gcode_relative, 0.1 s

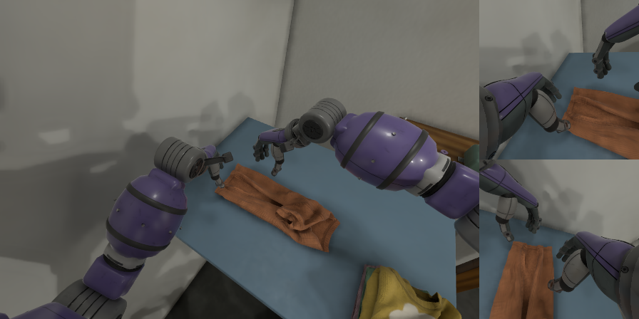R 546 -11 96, -11 6 -99, 76 65 -5, 52, tips 15 14 124, 21 80 125, 4 81 126, -13 81 122. L 509 118 72, 6 -28 -96, -96 -29 3, 52, tips 15 -14 124, 21 -80 125, 4 -80 126, -13 -81 122. Base. Head 8 48. Camera 151 11 545, 66 9 -74, 14 -99 0

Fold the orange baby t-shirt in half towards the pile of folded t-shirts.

T1 G91 G1 X5.9 Y8.3 Z-2.2 A0.0 B0.0 C2.4 S51.9
T2 G91 G1 X1.1 Y0.7 Z-0.8 A-0.7 B-0.1 C1.9 S51.9
